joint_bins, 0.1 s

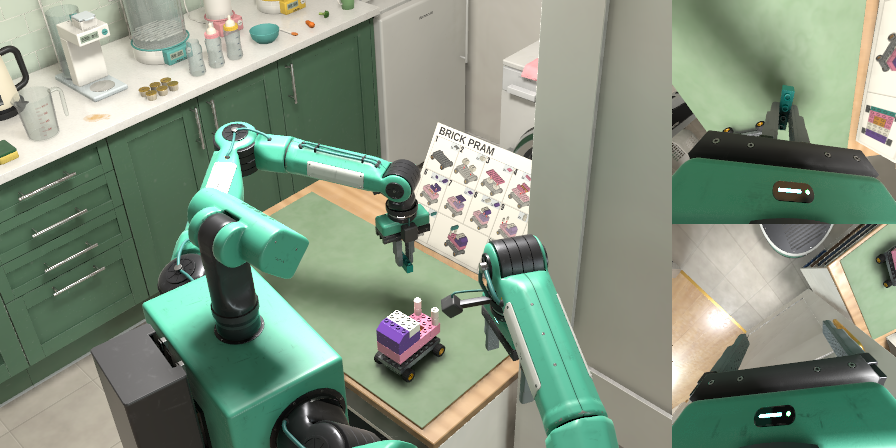R joints 133 65 -92 125 -52 108 -96, 364 -292 352, 0 0 -100, 30 96 0, 110. L joints 107 50 -106 107 99 -84 -48, 566 254 133, 0 0 -100, 98 -21 0, 14. Torso joints 644. Base. Camera -309 -966 1314, 41 70 -58, 83 -55 -8

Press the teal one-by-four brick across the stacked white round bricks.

128 128 128 127 129 129 128 255 131 121 130 133 131 129 151 1 127 128 128 128
